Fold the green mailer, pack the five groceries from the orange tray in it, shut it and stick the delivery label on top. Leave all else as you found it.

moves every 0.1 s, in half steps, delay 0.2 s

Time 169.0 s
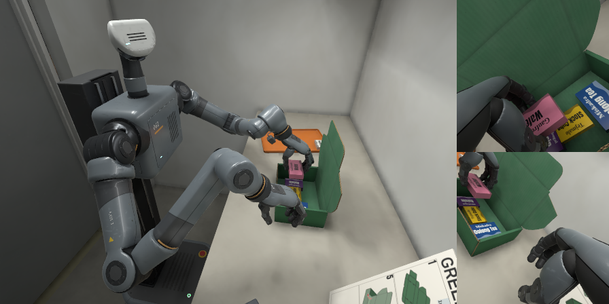C532 R531623361508600502597491523040t517519624i526575624m506575624r485575621e437634334 L559635429500600501402499519045t517484623i526423625m506423624r485423621e499624508

L500558502
L500540502
L500520500
hold
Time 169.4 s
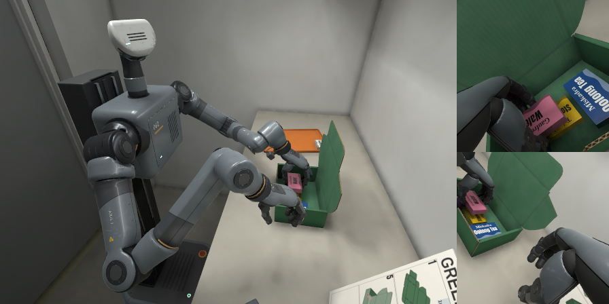C532 R531622362508600502597491523040t517519624i526575624m506575624r485575621e437634334 L559649427500600500402500520045t517484623i526423625m506423624r485423621e495628509

hold
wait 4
L498498502
hold
L500498500
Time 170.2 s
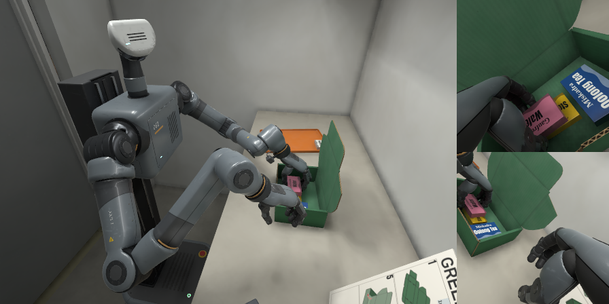C532 R531622362508600502597491523040t517519624i526575624m506575624r485575621e437634334 L559651427500600500402500520045t517484623i526423625m506423624r485423621e494629509

hold
Lt500493500i500504500m500503500r500501500
Lt500501500i500501500m500501500r500501500
Li500499500m500499500r500499500
Lt500501500i500498500m500498500r500498500
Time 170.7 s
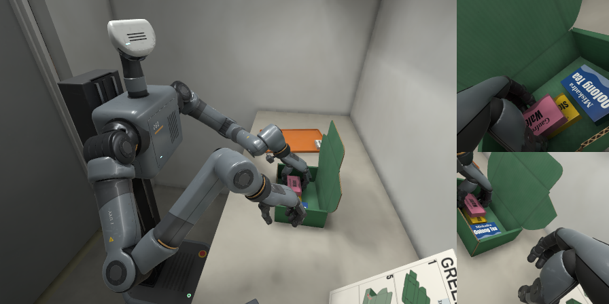C532 R531622361508600502597491523040t517519624i526575624m506575624r485575621e437634334 L559651427500600500402500520045t517485624i526423625m506423624r485423621e494629509

Lt500501500i500497500m500497500r500497500
Lt500502500i500497500m500497500r500497500
Lt500503500i500497500m500496500r500496500
Li500497500r500495500
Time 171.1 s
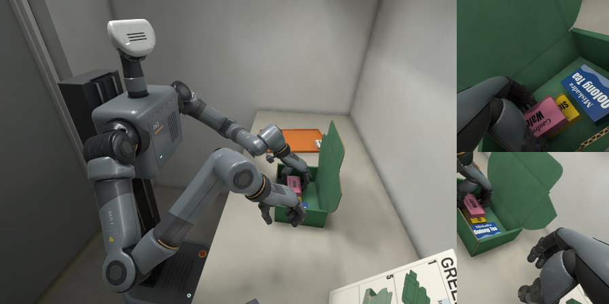C532 R531622361508600502597491523040t517519624i526575624m506575624r485575621e437634334 L559651427500600500402500520050t517487624i527421625m506421624r485422621e494629509

Lr500497500
hold
L500498500
L500494500
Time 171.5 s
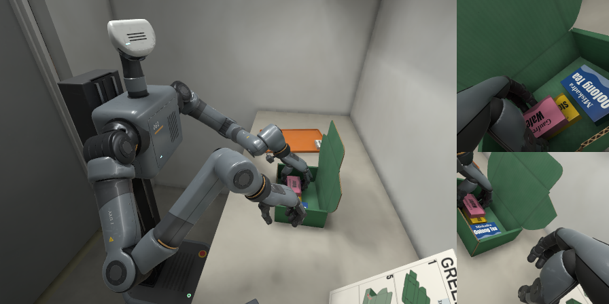C532 R531622361508600502597491523040t517519624i526575624m506575624r485575621e437634334 L559651427500600500402500520056t516490624i527417625m506417624r484417621e494629509

L500466500e514486500
L500422502e527472494
L502406516e526470500
L502424539
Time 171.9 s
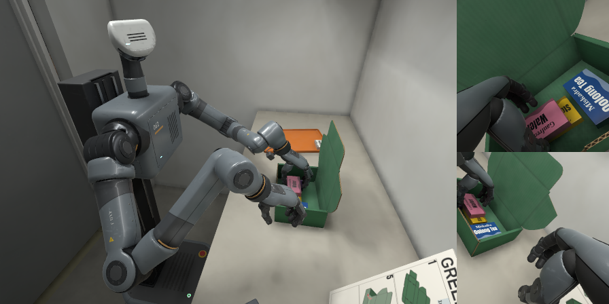C532 R531623362508600502597491523040t517519624i526575624m506575624r485575621e437634334 L559646427500600500402500520056t516490624i527417625m506417624r484417621e496628509

L508454568502498500500
L514482597
L515498614500498500500
L515504614500498500500
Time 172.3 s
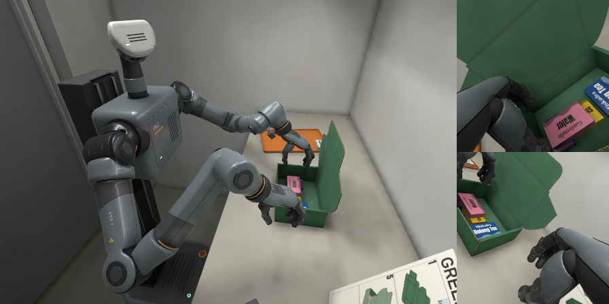C532 R530622361508600502597491523040t517519624i526575624m506575624r485575621e437634334 L561631438500600500402500519056t517490624i527417625m506417624r484417621e498623513

L522506611500496500500
L530508606
L542510597e471484546
L555512591500498500500
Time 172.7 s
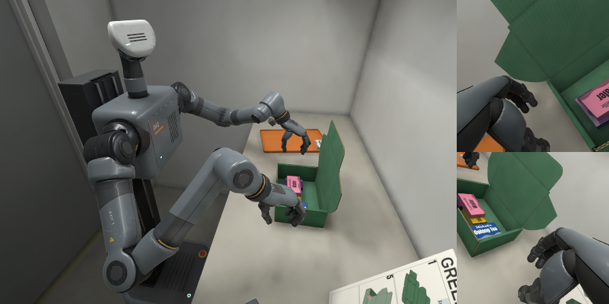C532 R530622362508600502597491523040t517519624i526575624m506575624r485575621e438634334 L565632463500600500401500517056t517490624i527417625m506417624r484417621e489623529

L566516587500496500500
L577520580500496500500
L584520575500496500500
L584520573
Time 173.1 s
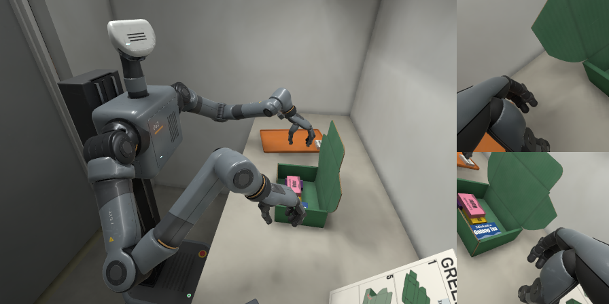C532 R530622362508600502597491523040t517519624i526575624m506575624r485575621e437634334 L578635483500600500401500515056t517490624i527417625m506417624r484417621e485620536

L586520576502496498500
L586520576
L584522573500496498500
L586522574
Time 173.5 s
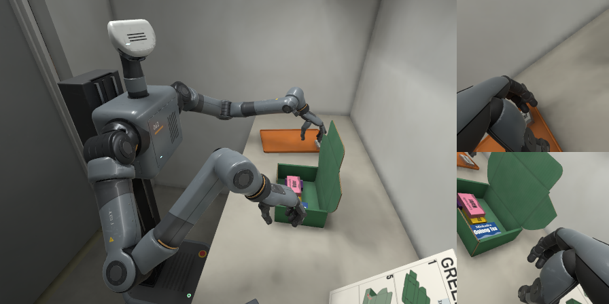C532 R531622362508600502597491523040t517519624i526575624m506575624r485575621e437634334 L597640500499600500401499513056t517490624i527417625m506417624r484417621e491616534

L565516554
L531506525
hold
hold
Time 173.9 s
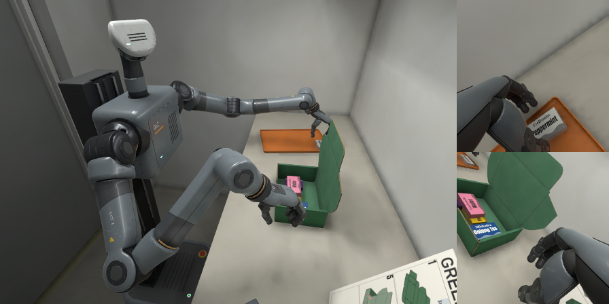C532 R531623362508600502597491523040t517519624i526575624m506575624r485575621e437634334 L613644514499600500401499511056t517490624i527417625m506417624r484417621e500609526

hold
hold
hold
L502502498
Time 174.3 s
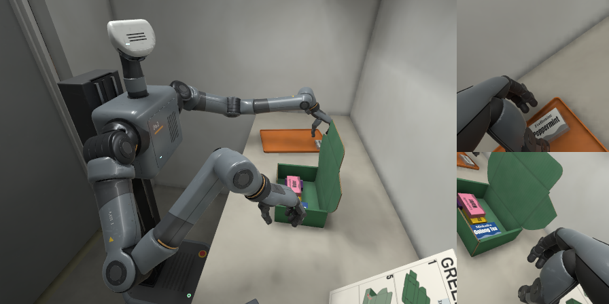C532 R530622362508600502597491523040t517519624i526575624m506575624r485575621e437634334 L613644514500600500401500511056t517490624i527417625m506417624r484417621e501609526

hold
hold
hold
L500524498500498500500
L502548498500496500500
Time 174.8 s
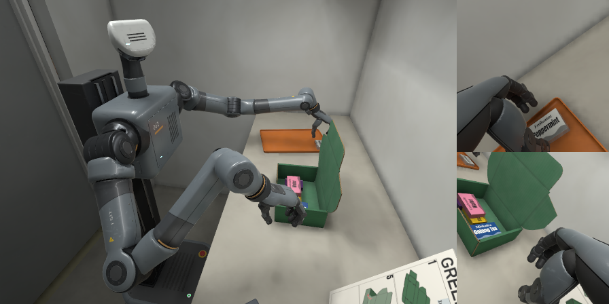C532 R531622361508600502597491523040t517519624i526575624m506575624r485575621e437634334 L613644514500600500401500511056t517490624i527417625m506417624r484417621e501609525

L500546500
L498530500t500499500
L492516501
L484506502
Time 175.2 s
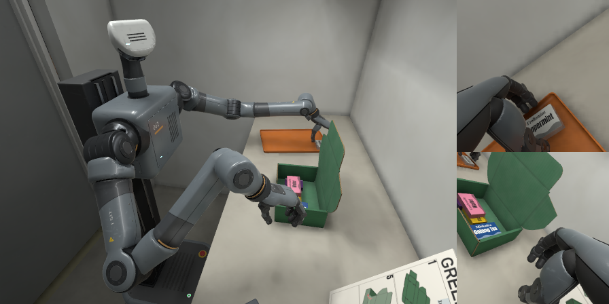C532 R531622362508600502597491523040t517519624i526575624m506575624r485575621e437634334 L613651513500600500400500510056t517490624i527417625m506417624r484417621e500611524

L484506502
L488512502
L492518501
L496518499
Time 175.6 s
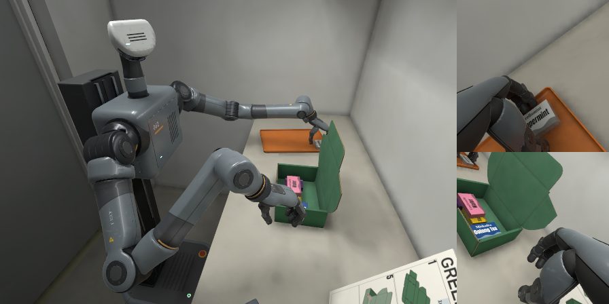C532 R530622362508600502597491523040t517519624i526575624m506575624r485575621e437634334 L611654514500600500400500510056t517489624i527417625m506417624r484417621e498614526

L498512500
hold
Lt500501500i500501500
hold
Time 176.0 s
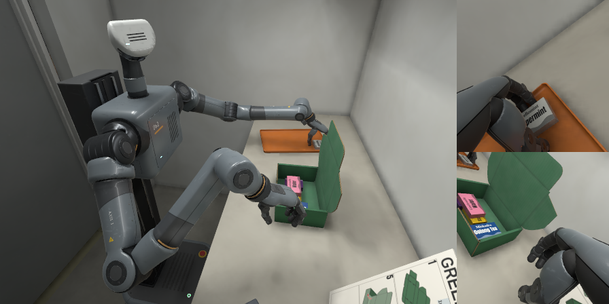C532 R530622361508600502597491523040t517519624i526575624m506575624r485575621e437634334 L610656514501600500400501510056t517489624i527417625m506417624r484417621e497615527

Lt500498500i500503500m500503500r500503500
L498504500t500492500i499508500m500508500r501508500
L498500500t500488500i499512500m500512500r501512499
L500500500t500489500i499512500m500512500r501512499
Li499511500m500507500r500506500
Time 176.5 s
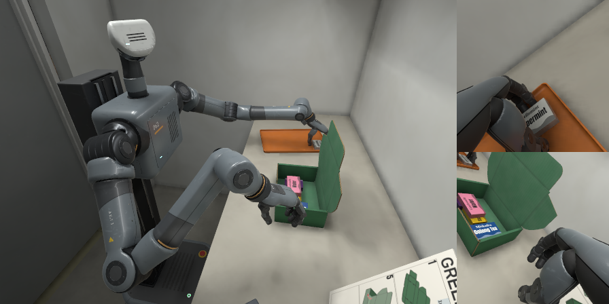C532 R530622361508600502597491523040t517519624i526575624m506575624r485575621e437634334 L610656514500600500400500510048t516486624i527420625m506421624r485422622e497615527

Lt501495499i500501499m500499499r500501500
L498494500t501488498i500503499m500499499r500501500
L491458495t501484497i500505498m500501499
L484420485m500503499
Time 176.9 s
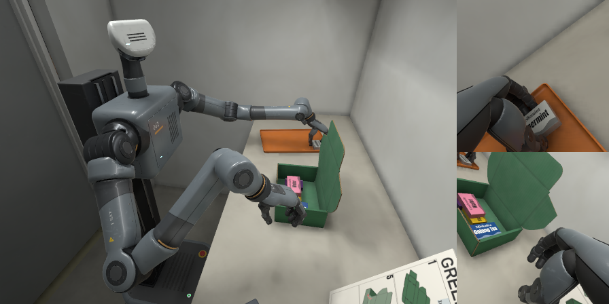C532 R531622361508600502597491523040t517519624i526575624m506575624r485575621e437634334 L610656514500600500400500510042t517484624i526425625m506426625r485428621e497615526

L463422466t501485497i499509498m500506499e485488530
L442444445500502500500r500503499
L428466430
L421476423500504502500
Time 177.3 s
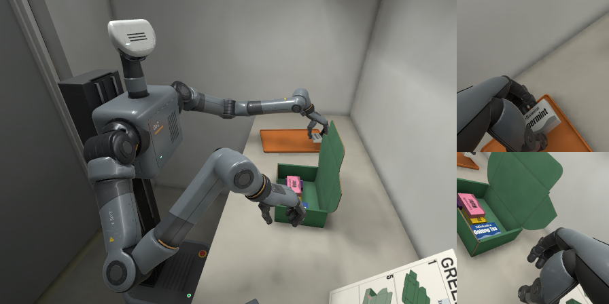C532 R531622361508600502597491523040t517519624i526575624m506575624r485575621e437634334 L603642508500600500400500510040t517482623i526425624m506425624r485427622e495613531

L417480421500504502500
L415482418
L418482417500504502500
L418482413
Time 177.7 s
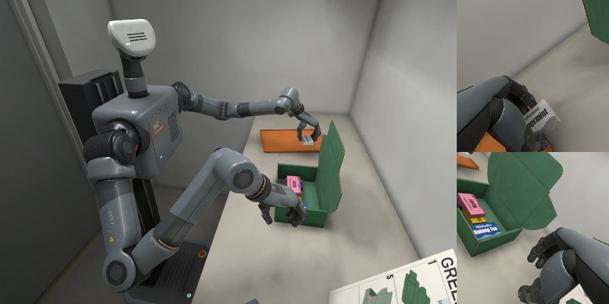C532 R531623362508600502597491523040t517519624i526575624m506575624r485575621e437634334 L586637491501600500401501512040t517482623i526425624m506426624r485427621e487617536

L429484410500504502500
L440488404
L453492396500504502500
L464494389
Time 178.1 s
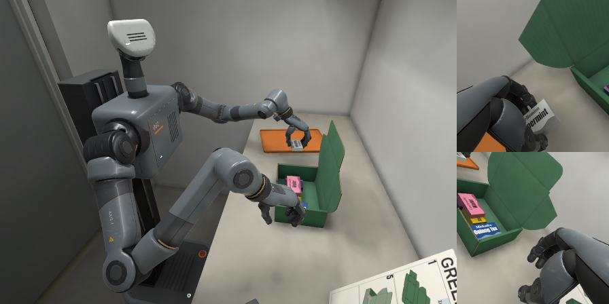C532 R530622362508600502597491523040t517519624i526575624m506575624r485575621e437634334 L569633472500600500401500514040t517482623i526425624m506426624r485427621e485621535

L475494387500502500500
L479496384500504500500
L482498382e544496426
L482498382498502500500e540492421
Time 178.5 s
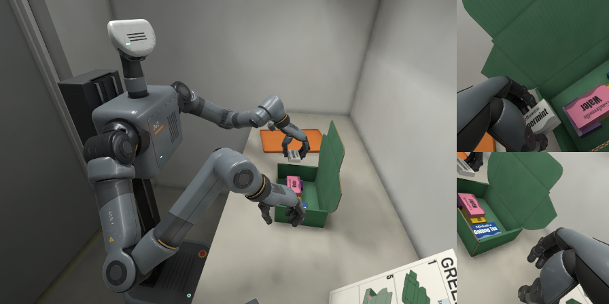C532 R531622362508600502597491523040t517519624i526575624m506575624r485575621e437634334 L562632448500600500401500516040t517482623i526425624m506426624r485427621e493624523

L482498382498502500500
L481498384500504500500
L482502390
L484510403498502500500
